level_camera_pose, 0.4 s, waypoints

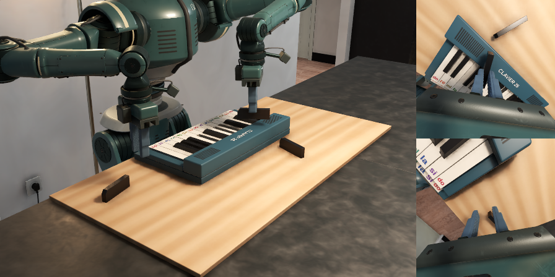R -161 491 1083, 0 100 0, 56 0 -83, 30. L 119 467 1301, 4 100 -2, -17 -2 -99, 11. Base. Camera 587, 0 40 92, 100 1 0
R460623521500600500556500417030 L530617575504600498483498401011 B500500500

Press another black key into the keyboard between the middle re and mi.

R447627506500600500587500451030 L516618580504600497439500421000
